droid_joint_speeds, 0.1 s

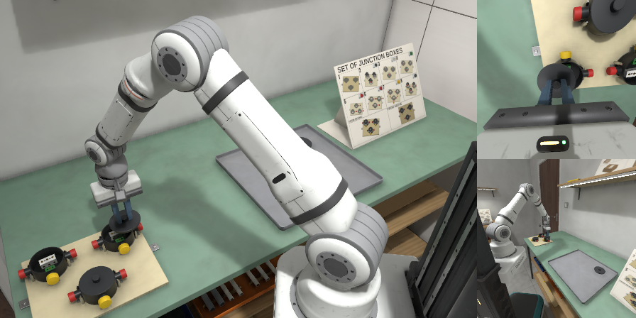R joints 23 42 100 -1 38 30, 570 -220 93, 0 -1 -100, 80 61 -1, 16. Torso joints 545. Base. Camera 189 457 824, 9 -79 -60, -99 -12 0

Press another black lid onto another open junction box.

[-0.09, 0.12, -0.16, 0.00, 0.04, 0.07, 1.00, 0.001, 0.000, 0.000, 0.00]
